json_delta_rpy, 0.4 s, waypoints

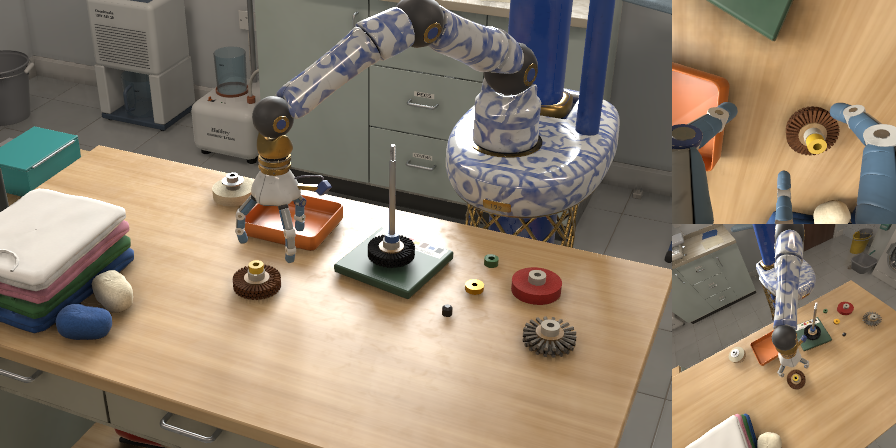R 578 -288 79, 2 -1 -100, 98 -21 2, 115, tips 0 -66 147, 56 33 146, -57 33 147. Base. Camera 2023 522 1105, -77 -37 -52, -42 91 -2

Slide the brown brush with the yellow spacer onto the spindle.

{"arm": {"position": {"x": 18.9, "y": -7.8, "z": -2.8}, "rotation": {"roll": -0.2, "pitch": -0.3, "yaw": -0.4}, "thumb": {"thumb_x": 0.0, "thumb_y": 0.5, "thumb_z": -0.1}, "index": {"index_x": 0.3, "index_y": 0.1, "index_z": 0.0}, "middle": {"middle_x": 0.3, "middle_y": -0.6, "middle_z": -0.1}}, "base": {"forward": 0.1, "left": 0.0, "turn_left": 0.0}}
